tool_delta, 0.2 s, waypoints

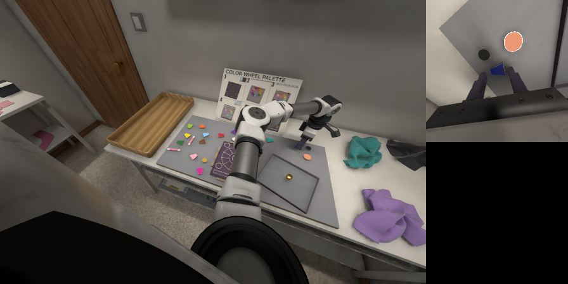R 454 549 476, 0 100 0, -63 0 -77, 47. Base. Camera 1360, 0 75 66, 100 0 0

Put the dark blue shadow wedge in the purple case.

R500500516500499501500 B500499500
